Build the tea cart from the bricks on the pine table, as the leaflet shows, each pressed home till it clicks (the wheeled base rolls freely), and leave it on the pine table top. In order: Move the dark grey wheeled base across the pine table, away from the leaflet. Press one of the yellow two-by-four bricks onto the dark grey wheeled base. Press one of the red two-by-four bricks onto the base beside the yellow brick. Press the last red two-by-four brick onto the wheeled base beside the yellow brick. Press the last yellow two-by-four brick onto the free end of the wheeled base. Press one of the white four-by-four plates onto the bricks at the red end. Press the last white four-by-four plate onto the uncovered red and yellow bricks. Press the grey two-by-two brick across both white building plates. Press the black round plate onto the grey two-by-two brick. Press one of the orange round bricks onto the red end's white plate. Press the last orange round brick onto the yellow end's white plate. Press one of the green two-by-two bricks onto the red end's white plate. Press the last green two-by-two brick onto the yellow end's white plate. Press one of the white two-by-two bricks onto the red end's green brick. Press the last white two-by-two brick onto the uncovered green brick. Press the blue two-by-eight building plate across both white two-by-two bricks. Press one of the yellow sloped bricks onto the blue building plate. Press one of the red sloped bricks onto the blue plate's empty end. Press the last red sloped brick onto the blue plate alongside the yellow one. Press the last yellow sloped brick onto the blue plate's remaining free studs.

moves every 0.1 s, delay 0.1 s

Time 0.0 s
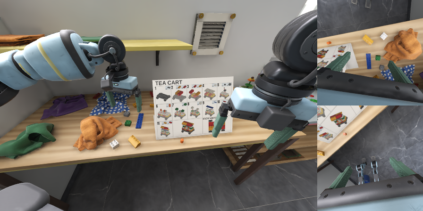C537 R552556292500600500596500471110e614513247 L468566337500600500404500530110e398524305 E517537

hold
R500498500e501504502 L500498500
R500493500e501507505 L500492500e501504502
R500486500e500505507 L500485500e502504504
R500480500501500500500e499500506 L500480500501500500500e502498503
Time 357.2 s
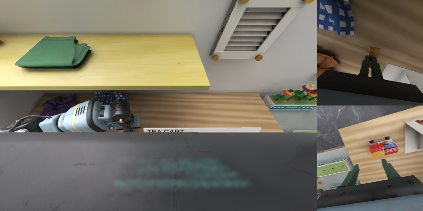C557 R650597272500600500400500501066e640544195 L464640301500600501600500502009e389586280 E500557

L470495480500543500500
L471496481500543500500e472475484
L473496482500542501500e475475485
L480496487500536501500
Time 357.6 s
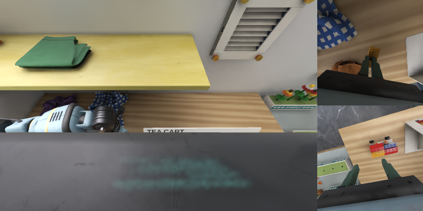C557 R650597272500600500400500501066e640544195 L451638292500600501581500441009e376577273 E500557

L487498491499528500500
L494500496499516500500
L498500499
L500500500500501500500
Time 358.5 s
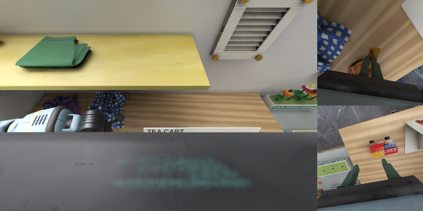C557 R650597272500600500400500501066e640544196 L445638288500600500550500413009e370571269 E500557

B466494500
L501498496 B454492500
B445491499
B440490499
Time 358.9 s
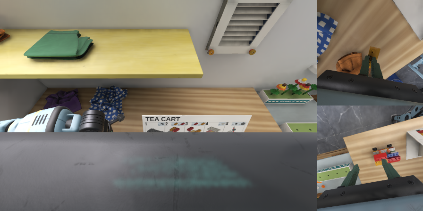C557 R650597272500600500400500501066e639544199 L445638288500600500550500413009e370571272 E500557

B440490500
B444490500
B450492500
B460493499
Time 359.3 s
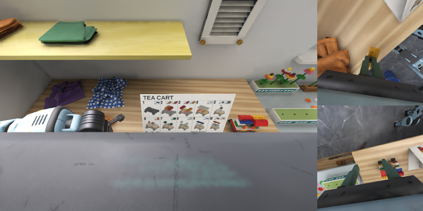C557 R650597272500600500400500501066e639544199 L445637288500600500550500413009e370571273 E500557

B473495500
B486498500
B497499500
R499500503499500500500 B502496500
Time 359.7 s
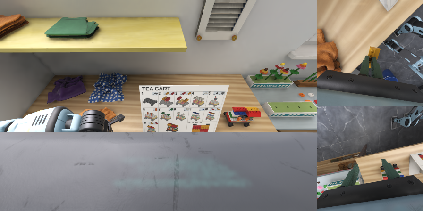C557 R650597273500600501400500501066e640544197 L445637288500600500550500413009e370571270 E500557

B502492500
B500489500
B499485500
B499481500
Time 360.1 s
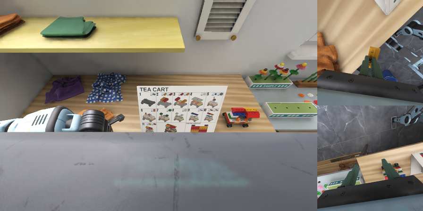C557 R650597272500600500400500501066e639544196 L445638288500600500550500413009e370571269 E500557

B499478500
B500476500
B500473500
B500470500
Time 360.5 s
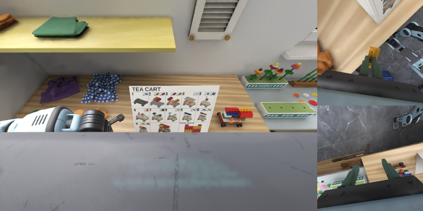C557 R650597272500600500400500501066e639544196 L445638288500600500550500413009e369571269 E500557

B500467500
B500466500
B499464500
B499463500
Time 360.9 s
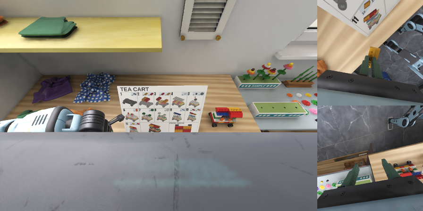C557 R650597272500600500400500501066e638544196 L445638288500600500550500413009e368571269 E500557

R500500500 B500462500
B500461500
B500461500
B500460500
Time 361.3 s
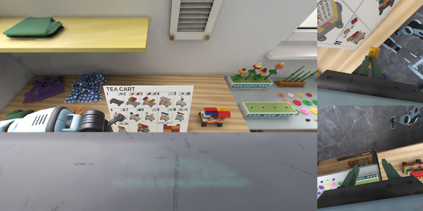C557 R650597272500600500400500501066e638544196 L445638288500600500550500413009e368571269 E500557

B500461500
B500462500
B500463499
B500464499
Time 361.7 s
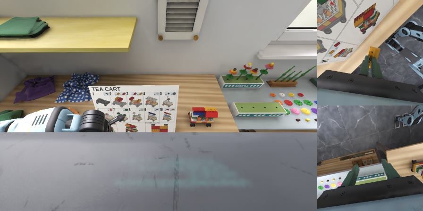C557 R650597272500600500400500501066e638544196 L445637288500600500550500413009e368571269 E500557

B500466500
B500468501
B500470500
B500472500
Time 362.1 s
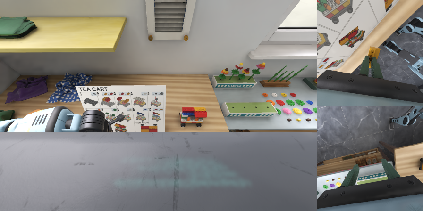C557 R650597272500600500400500501066e638544196 L445637288500600500550500413009e369571269 E500557

B500475500
B500479500
B500482500
B500485500
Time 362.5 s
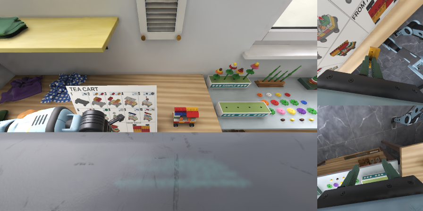C557 R650597272500600500400500501066e639544196 L445637288500600500550500413009e369571269 E500557

B500489500
B500492500
hold
hold
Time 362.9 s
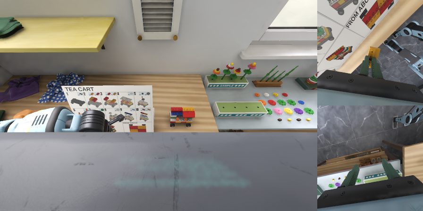C557 R650597272500600500400500501066e640544196 L445637288500600500550500413009e370571269 E500557

hold
hold
hold
hold
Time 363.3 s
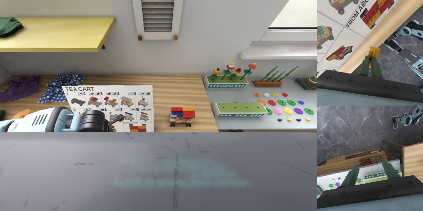C557 R650597272500600500400500501066e640544196 L445638288500600500550500413009e371571269 E500557

L510497501500503500500
L521493502500505500500
L540487504500507500500
L555482505500509500500
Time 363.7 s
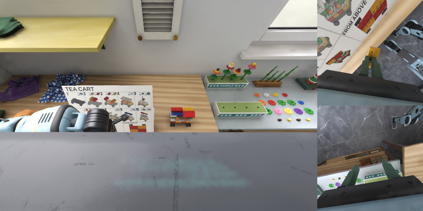C557 R650597272500600500400500501066e640544196 L451635289500600500546500411009e374573273 E500557

L564480505500510500500
L565479505500510500500e565508546
L566478506500510500500
L566478508500510500500e568490538
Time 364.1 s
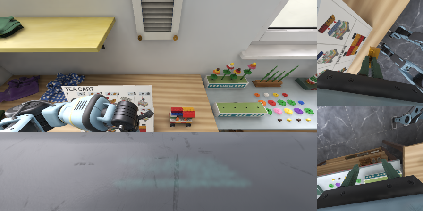C557 R650597272500600500400500501066e640544196 L478627291500600500532500405009e397579292 E500557

L564479516500509499500e565479533
L561480526500509499500e559477524
L555482537500510499500
L550484545501510499500
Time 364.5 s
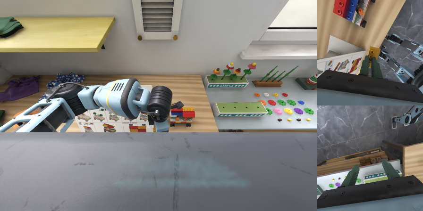C557 R650597272500600500400500501066e640544196 L505618299500600500518500402009e425572305 E500557

L545491548501510499500
L542497546501510499500
L530504535501508499500
L518509522501506499500
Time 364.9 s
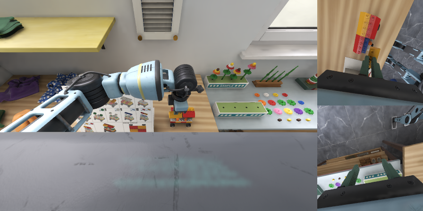C557 R650597272500600500400500501066e640544196 L522614316500600500505500400009e445565309 E500557

L507508511501504500500
hold
hold
hold
hold
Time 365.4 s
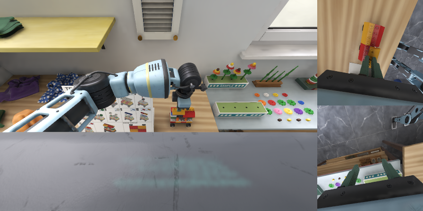C557 R650597272500600500400500501066e640544196 L527617322500600501499501400009e451564308 E500557

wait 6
L500500501
hold
hold
hold
L498503499
L497507499499501499500
